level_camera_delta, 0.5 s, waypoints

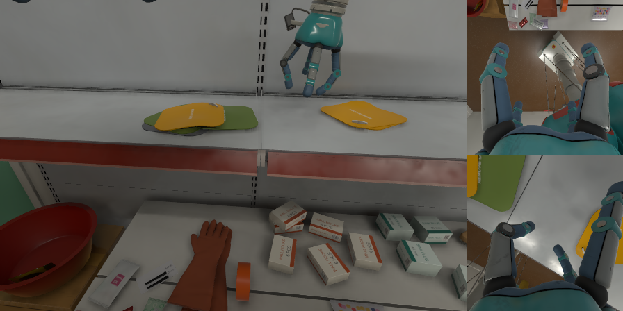R 146 117 483, -13 99 3, 96 14 -24, 47, tips 0 -30 123, 96 0 108, 0 30 123, -96 0 108. L -120 -22 163, 0 100 0, 77 0 63, 126, tips 0 73 123, 73 0 123, 0 -73 123, -73 0 123. Camera 1179, 0 50 86, 100 0 0

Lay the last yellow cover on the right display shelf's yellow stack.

R309517483499498497501t500500500i500500500m500500500r500500500 L500500500
